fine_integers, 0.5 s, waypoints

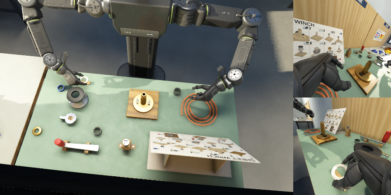R 317 -298 821, -30 52 -80, 86 50 0, 29, tips 13 10 105, 13 67 106, 6 37 56, -8 34 50, -18 34 46. L 398 291 950, -21 -79 -57, -97 26 0, 25, tips 13 -13 105, 13 -65 106, 6 -37 62, -8 -34 55, -18 -33 50. Camera 840 64 1819, -41 0 -91, -9 100 4
31721,-29766,82134,-12714,-22147,-4282,2944,1262,979,10451,1299,6689,10550,561,3679,5621,-815,3428,4986,-1823,3387,4551,39756,29116,95001,13845,-18077,7304,2537,1281,-1317,10455,1274,-6547,10553,551,-3682,6196,-797,-3354,5544,-1822,-3272,5010

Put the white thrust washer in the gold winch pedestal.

33369,-23665,101466,-12689,-22129,-4296,1480,1303,1607,10402,1347,6020,10509,559,3678,5642,-819,3437,4962,-1803,3391,4556,39741,29156,94997,13841,-18076,7312,2552,1292,-1254,10450,1277,-6557,10555,553,-3681,6147,-799,-3347,5544,-1811,-3273,5016
